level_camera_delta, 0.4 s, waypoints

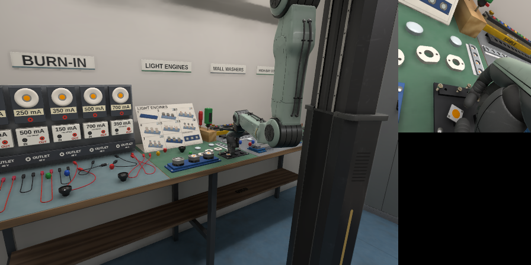R 184 412 1189, 0 100 3, -4 -3 100, 10, tips 22 36 129, 23 77 131, 8 52 89, -13 48 79. Base. Camera 1233, 0 24 97, 100 -2 0

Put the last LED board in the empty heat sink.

R496514500500505500501t500500500i500499500m500500500r500500500 B500500500
